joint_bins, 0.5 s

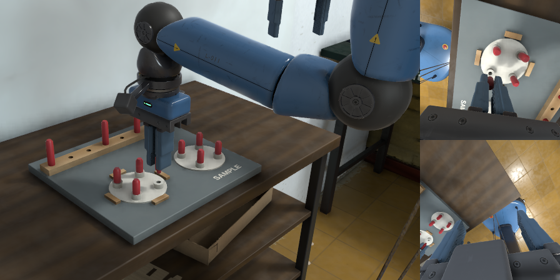R joints -34 34 81 0 -114 34, 525 83 239, 0 0 -100, 0 -100 0, 94. L joints 37 -3 102 0 -100 -97, 352 419 77, 0 0 -100, 86 50 0, 11. Torso joints 832. Base. Camera -366 613 493, 83 -33 -45, -34 -94 5

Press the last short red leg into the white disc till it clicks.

128 128 128 128 128 128 255 128 128 116 128 140 128 1 128 128 128 128
